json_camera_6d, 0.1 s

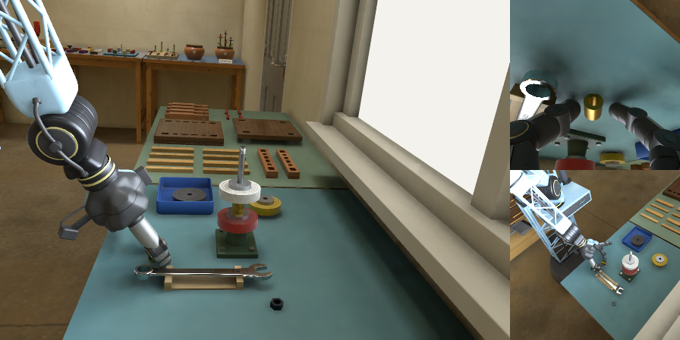R -186 144 779, 33 74 59, -60 -33 73, 35, tips 0 -30 176, 30 124 158, 0 28 178, -30 122 159. Camera 441, 8 -94 -34
{"arm": {"position": [-0.186, 0.144, 0.779], "rotation": [-0.733, 0.593, -0.333, -0.596, -0.326, 0.734], "gripper": 0.035, "thumb": [0.000, -0.030, 0.176], "index": [0.030, 0.124, 0.158], "middle": [0.000, 0.028, 0.178], "ring": [-0.030, 0.122, 0.159]}}

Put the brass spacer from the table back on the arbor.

{"arm": {"position": [-0.186, 0.145, 0.779], "rotation": [-0.734, 0.593, -0.333, -0.596, -0.326, 0.734], "gripper": 0.028, "thumb": [0.000, -0.025, 0.176], "index": [0.030, 0.125, 0.157], "middle": [0.000, 0.024, 0.178], "ring": [-0.030, 0.125, 0.158]}}
